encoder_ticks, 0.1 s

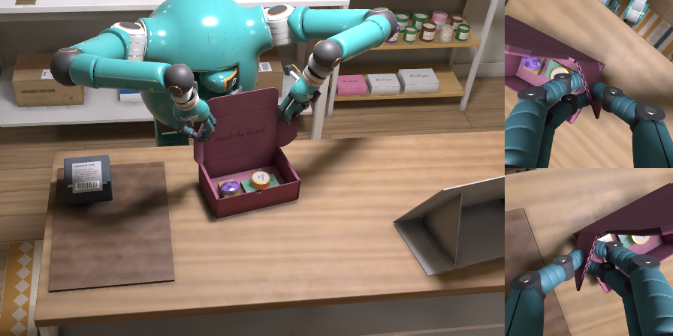R joints 124 67 -77 98 128 -89 -11, 452 -108 191, -21 27 -94, 34 92 19, 0, tips 0 -13 144, 12 7 146, -12 0 143. L joints 122 75 -75 104 128 -87 -5, 437 139 192, -17 -31 -94, -46 86 -20, 0, tips 0 11 145, 12 -8 146, -12 -1 143. Torso joints 410. Base. Camera 1855 -446 1373, -70 24 -67, 29 96 5
3459,2810,1167,3159,3506,1037,1924,0,0,-13,144,12,7,146,-12,0,143,3434,2898,1194,3235,3503,1057,1996,0,0,11,145,12,-8,146,-12,-1,143,410,0,0,2048

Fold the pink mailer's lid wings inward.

3445,2785,1185,3134,3506,1016,1821,0,0,0,138,12,-3,141,-12,-3,141,3429,2876,1198,3214,3506,1047,1885,0,0,-3,138,12,4,141,-12,3,141,411,0,0,2048
